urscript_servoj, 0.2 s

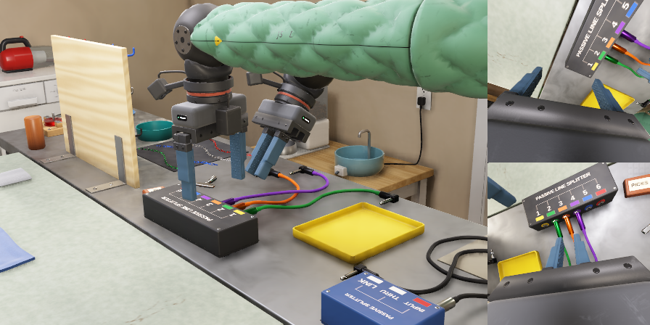R joints 102 13 -89 110 70 -69 65, 670 264 945, 45 41 -80, 63 -77 -5, 20. L joints 138 60 -129 106 112 -88 5, 715 426 982, -1 1 -100, -53 -85 0, 96. Torso joints 449. Camera 547 1260 1286, 14 -94 -31, -99 -13 -4
servoj([1.7861, 0.2233, -1.5528, 1.9165, 1.2234, -1.1992, 1.1365]) # right
rq_move(209) # right
servoj([2.4029, 1.0436, -2.2563, 1.8421, 1.9477, -1.5399, 0.0959]) # left
rq_move(32) # left
set_torso([0.449])

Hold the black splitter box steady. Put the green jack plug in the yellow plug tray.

servoj([1.7593, 0.2076, -1.5698, 1.9269, 1.1007, -1.1065, 1.0891]) # right
servoj([2.3343, 0.9655, -2.2367, 1.8276, 1.9579, -1.4670, 0.0397]) # left
